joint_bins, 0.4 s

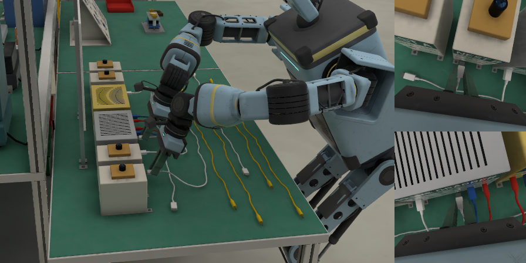R joints 125 6 -106 77 -106 69 -102, 626 14 51, 42 0 -91, -1 -100 0, 15. L joints 133 40 -117 98 -107 58 -114, 624 226 50, 43 1 -90, 1 -100 0, 15. Torso joints 360. Base. Camera 815 1594 868, -20 -87 -45, -98 20 5

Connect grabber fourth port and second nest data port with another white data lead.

126 124 129 115 131 126 119 0 126 122 130 114 135 128 118 1 128 128 128 128
